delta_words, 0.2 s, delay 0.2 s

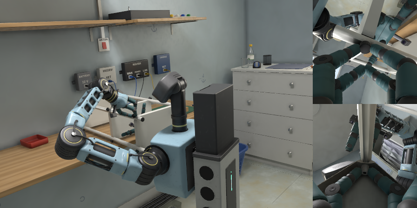R -127 389 1346, -20 -72 -67, -58 64 -51, 112, tips 18 -92 115, 19 92 115, -19 12 131, -19 -13 132. L -134 341 1321, 54 65 53, -82 27 51, 12, tips 19 14 130, 19 -13 131, -19 -5 127, -19 5 128. Base. Camera 1346, -2 23 97, 100 8 0

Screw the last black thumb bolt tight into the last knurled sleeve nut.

R right 0 tipaway 0t500500500i500500500m500489495r500511496 L right 10 down 2 near 13 tipaway 28 cw 38 tipleft 25 close 12t499490496i500519491m500509496r500491495 B500500500
